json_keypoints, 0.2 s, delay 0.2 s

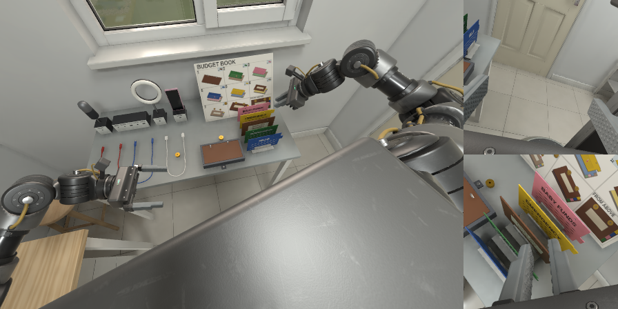R 492 -447 257, 54 25 -80, 71 -65 28, 18. L 357 83 257, -34 -91 -25, -94 31 15, 110. Base. Camera 109 -31 728, 45 -23 -86, -46 -89 0
{"right": {"points": [427.5, -477.2, 352.9, 479.0, -434.6, 251.4, 506.0, -459.2, 261.9]}, "left": {"points": [397.7, 191.9, 286.6, 295.7, 103.5, 266.5, 417.7, 62.6, 247.6]}, "base": [0.0, 0.0, 0.000]}

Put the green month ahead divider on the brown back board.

{"right": {"points": [475.5, -462.5, 273.9, 473.0, -414.1, 162.5, 509.6, -424.2, 163.8]}, "left": {"points": [398.2, 192.1, 285.9, 296.1, 103.7, 266.0, 418.0, 62.8, 247.0]}}
